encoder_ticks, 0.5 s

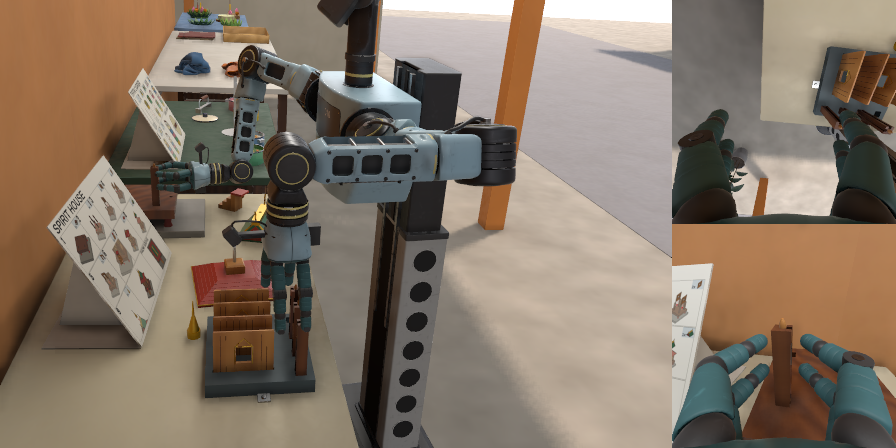R joints -65 117 -2 117 120 78 68, 480 -368 895, 100 8 -1, 8 -100 0, 33, tips 19 -25 131, 19 25 131, -19 25 130, -19 -25 130. L joints 56 116 -53 114 -75 89 -87, 304 505 1007, 0 0 -100, 0 -100 0, 112, tips 19 66 131, 19 -66 131, -19 -66 131, -19 66 131. Torso joints 667. Base. Camera 472 1317 1500, -26 -88 -40, -96 26 6
1308,3379,2023,3378,3408,2938,2816,33,19,-25,131,19,25,131,-19,25,130,-19,-25,130,2684,3367,1444,3347,1198,3063,1056,112,19,66,131,19,-66,131,-19,-66,131,-19,66,131,667,0,0,2048

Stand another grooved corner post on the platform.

1640,3428,1675,3557,3371,2984,2827,33,19,-25,131,19,25,131,-19,25,131,-19,-25,131,2684,3366,1446,3345,1198,3066,1056,112,19,66,131,19,-66,131,-19,-66,131,-19,66,131,665,0,0,2048
